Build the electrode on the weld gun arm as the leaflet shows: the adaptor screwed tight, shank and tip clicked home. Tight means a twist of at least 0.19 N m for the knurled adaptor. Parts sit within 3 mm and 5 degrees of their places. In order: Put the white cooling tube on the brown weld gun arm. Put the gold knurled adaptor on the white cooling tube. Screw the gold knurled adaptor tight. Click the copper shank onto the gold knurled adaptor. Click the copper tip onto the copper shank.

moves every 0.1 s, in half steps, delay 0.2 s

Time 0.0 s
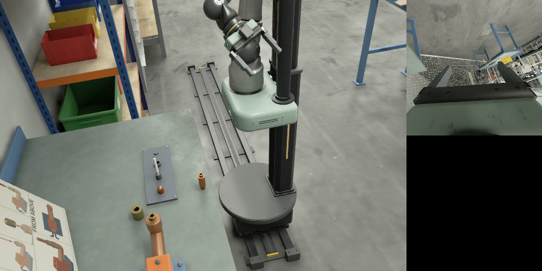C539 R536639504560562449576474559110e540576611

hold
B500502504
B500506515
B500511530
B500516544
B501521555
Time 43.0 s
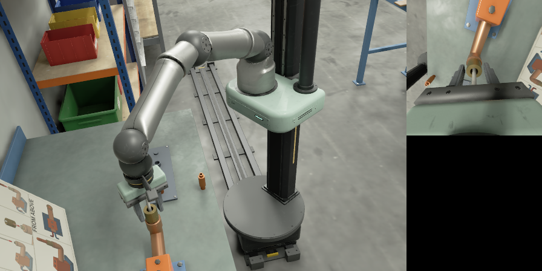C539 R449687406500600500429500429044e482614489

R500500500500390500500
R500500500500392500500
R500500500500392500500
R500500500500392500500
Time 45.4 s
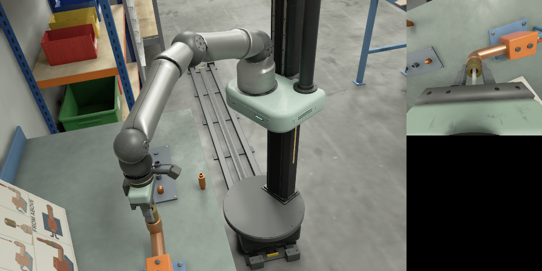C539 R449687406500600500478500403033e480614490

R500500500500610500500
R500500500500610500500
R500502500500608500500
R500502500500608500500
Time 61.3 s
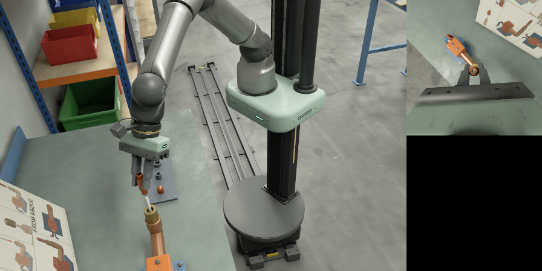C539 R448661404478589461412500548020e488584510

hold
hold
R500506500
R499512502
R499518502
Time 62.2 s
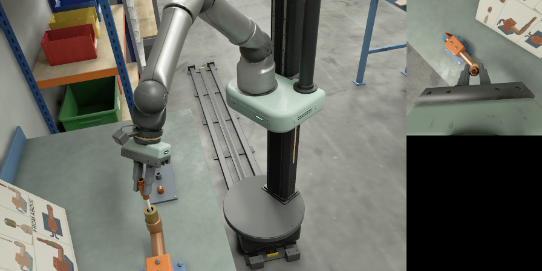C539 R448666404478589461412500548020e488585508

R500534500
R502526501
R502520501e491508498
R500520500
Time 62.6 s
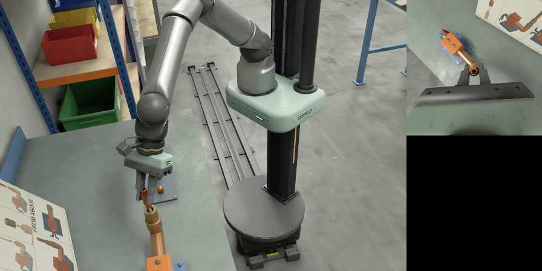C539 R448674404478590461412500548020e487587507

R500522500
R500522500
R500520500
R499522502
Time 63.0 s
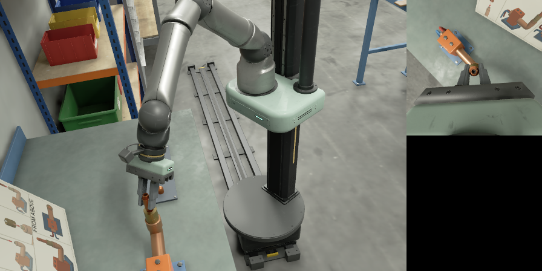C539 R448679404478589461412500548020e486589506

R500528500
R500528500
hold
hold
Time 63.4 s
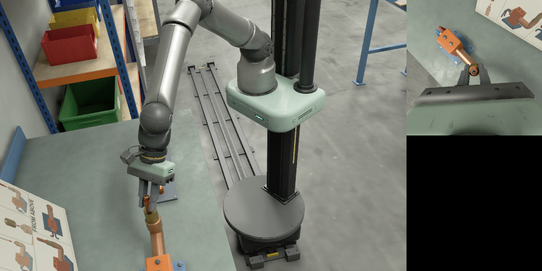C539 R448679404478589460412500548020e485589505

R500518500
R500508500
R500502500
R500498500
R500496500
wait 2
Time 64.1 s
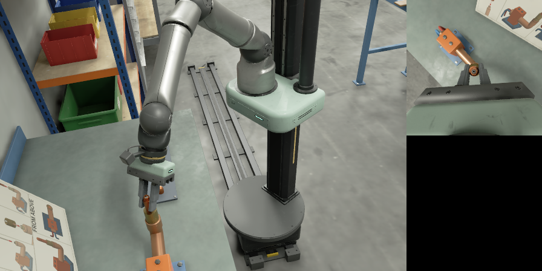C539 R448679404478589460412500548020e486589506

R500498500500500500522
R500496503
R504484508
R509468518
R514448536500504500500
R516442555500506500500
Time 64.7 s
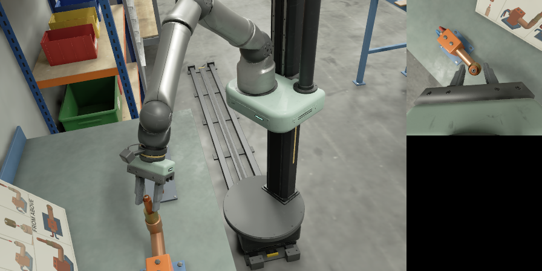C539 R448677405478589460412500548042e487586508

R514470577500508500500
R508508590500508500500
R502530593500508500500
R502536593500508500500
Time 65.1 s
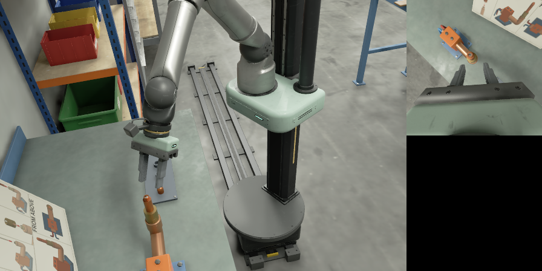C539 R451668419476589461415500552042e493574520

R504540592500506500500
R501542592499506502500
R499542591499508502500
R501544589500508500500
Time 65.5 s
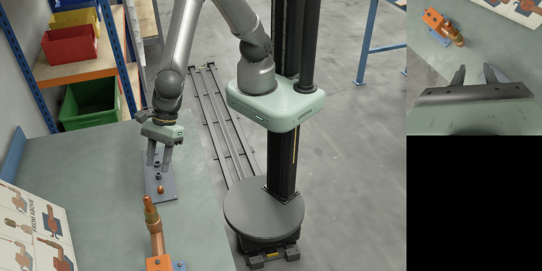C539 R452678443473588461418500557042e498568528

R500554581500508500500
R496562567500508500500
R493568536500506500500
R489570509500506500500
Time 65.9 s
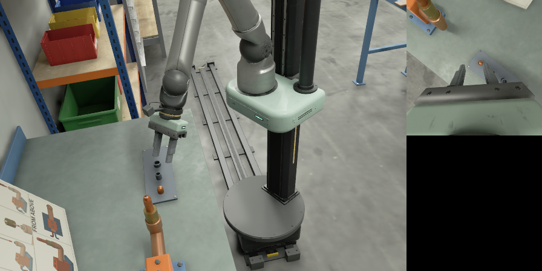C539 R452688459471588462421500562042e501567528

R488562493
R489546488499502502500
R489530491
R494518492
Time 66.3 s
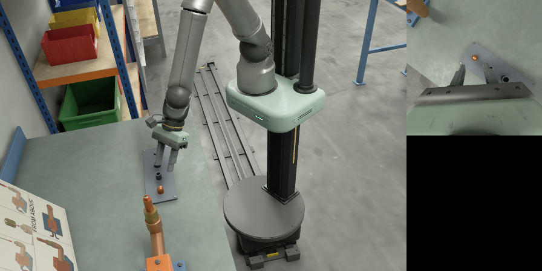C539 R450702460470588463423501564042e500574515

R497508497
R500504500
R500500500
hold
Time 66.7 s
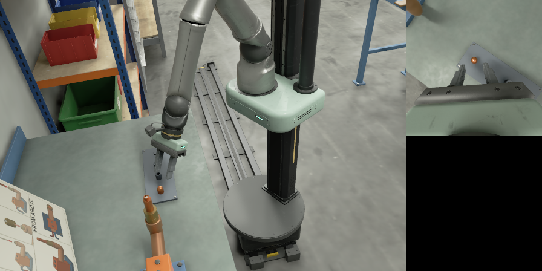C539 R448705459469587462424500564042e499576513

hold
hold
R495512493
R492526488
R487536484
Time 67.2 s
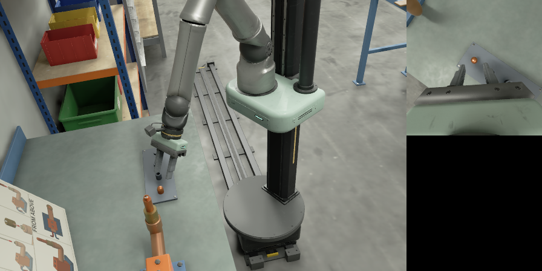C539 R448705459469587462424500564042e499576512

R484540484
R486536486
R490530487
R492520491
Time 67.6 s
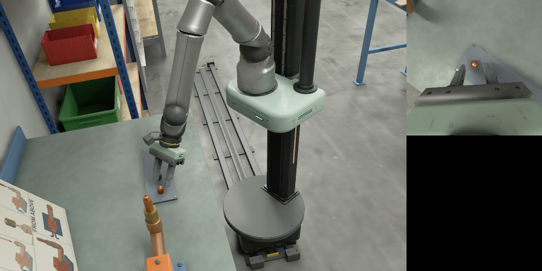C539 R445714455469587463424500564042e495583505

R497512495
R498506499
hold
hold
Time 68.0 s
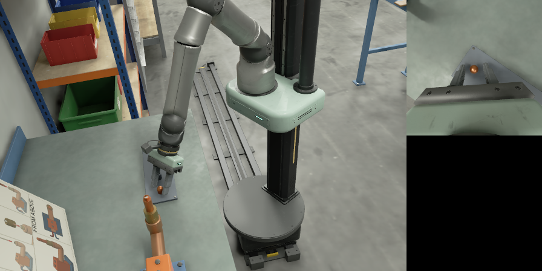C539 R444717454469587463424500564042e494586502

hold
R501500498502500501460
R500500500502500501460
R500500500500500500460
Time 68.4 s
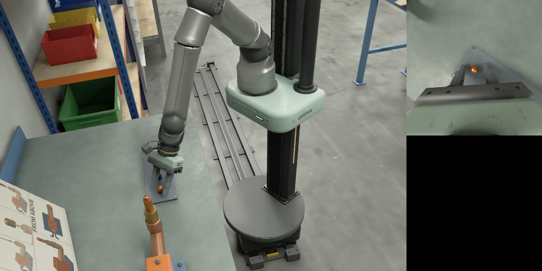C539 R444717454469587463424500564042e495586502

hold
hold
R500500500500500500460
hold
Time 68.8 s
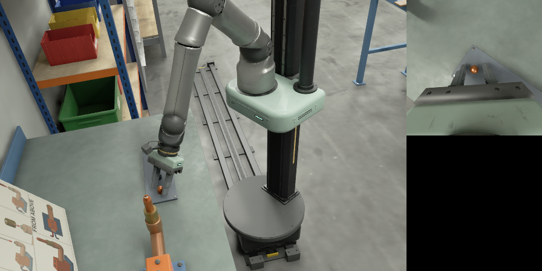C539 R444717454469587463423500564020e495586502

hold
R500496500
R500480500
R500462500
R501442498500498500500
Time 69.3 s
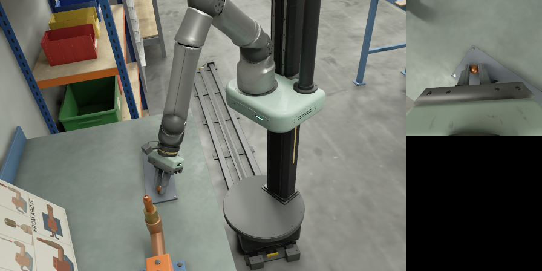C539 R444717454469587463424500564019e495585503

R501426493500496500500
R503414484501494498500
R502406476501494498500
R502406463500492500500
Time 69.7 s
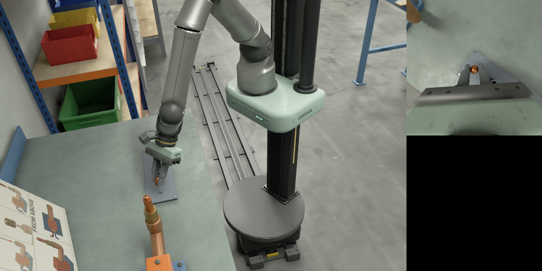C539 R444703453469587462422500563019e495576516

R504412451498492499500e486482551
R504420443498492499500e486492532
R504424436500492500500e491500514
R508430428500492500500
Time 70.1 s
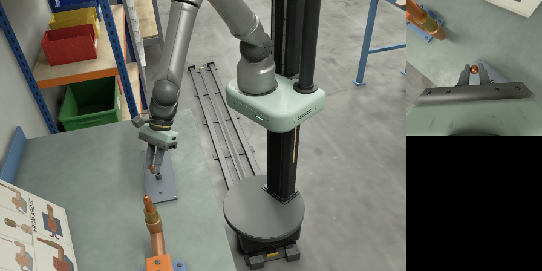C539 R445682444472588461419500559019e492571527

R506432427500494500500
R505438426500494500500
R508444423499494502500
R507458420499494502500
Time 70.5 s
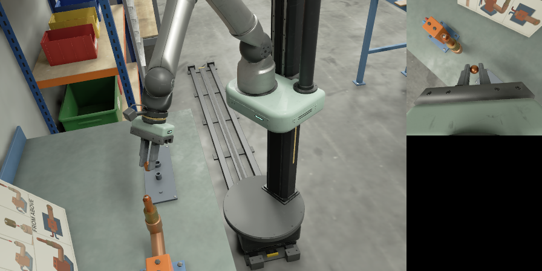C539 R446667428474588460416500554019e491573525

R506470421500494500500
R505492429498494499500
R505510441497496500500
R503522466499498502500
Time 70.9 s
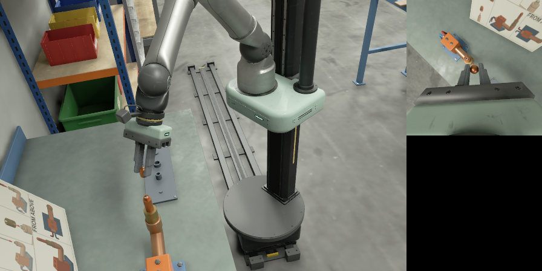C539 R448658411476588459413500550019e489579516

R500530487
R500526497
R501520498
R500510500
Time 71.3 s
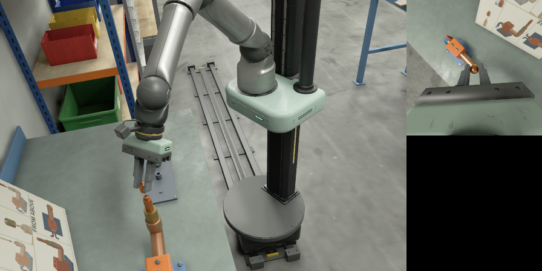C539 R448664405476588458413500549019e488583511

hold
hold
hold
R500506500
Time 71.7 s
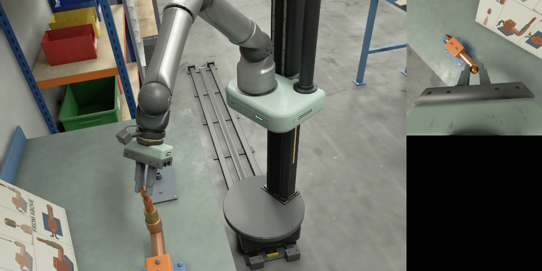C539 R448666405476587458413500549019e488583511

R499512502
R500516500500498500500
R502516501
R500520500
R500526500
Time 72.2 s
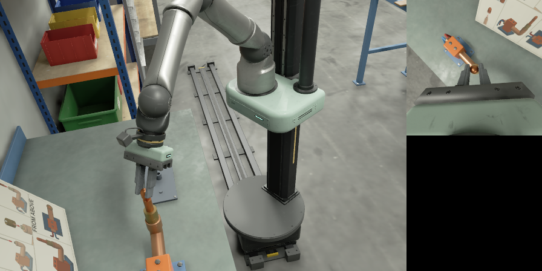C539 R448668405477587457412500548019e487584510

R500528500
R500530500
hold
R500524500
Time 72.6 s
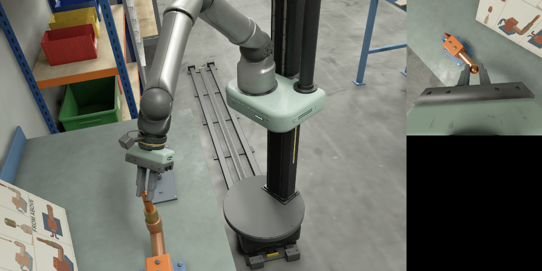C539 R448670405476587456412500548019e487584510

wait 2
R500514500
R500506500
R500502500
R500498500
hold
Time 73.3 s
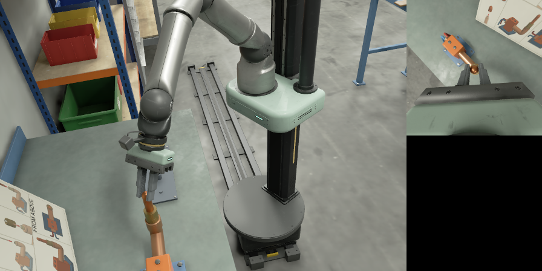C539 R448670405476587457412500548019e487585510

R500496500
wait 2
R500498500500500500530
R500496500
R504484508
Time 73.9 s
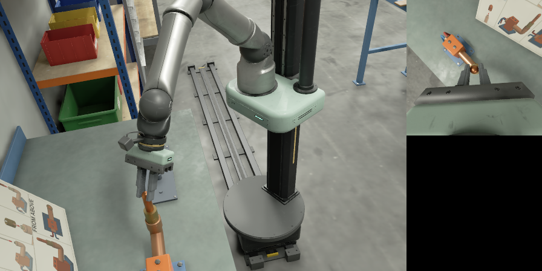C539 R448670405477588458412500548022e487585510

R509468518
R515444526e512468536
R517428530
R515426528
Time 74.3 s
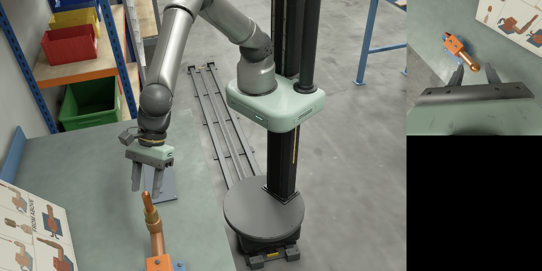C539 R449665407477587457412500548049e489580514

R515434526
R512446520
R507456516
R505470509
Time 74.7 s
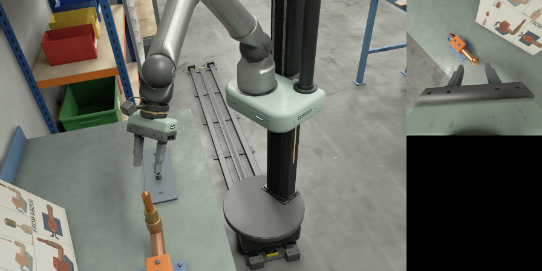C539 R453649413476587457412500548049e493573522

R503482505
hold
hold
R500500500
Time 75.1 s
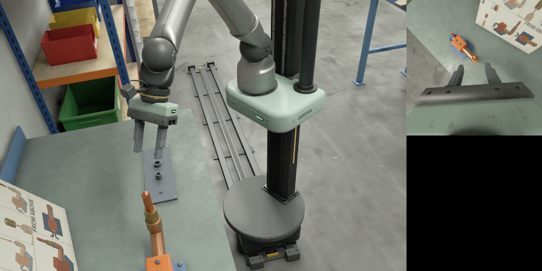C539 R454643415477587458412500548049e495571524

hold
hold
hold
hold
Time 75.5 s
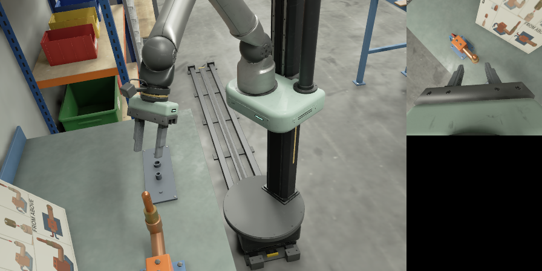C539 R454643415477588458412500548049e495571524

hold
hold
hold
hold
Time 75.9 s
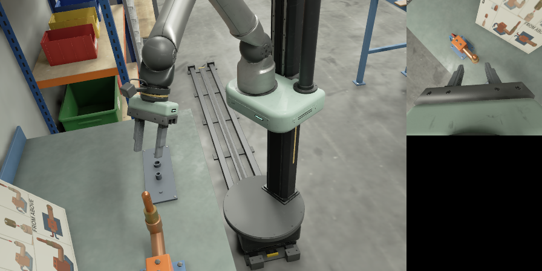C539 R454643415477588458412500548049e495571524

done
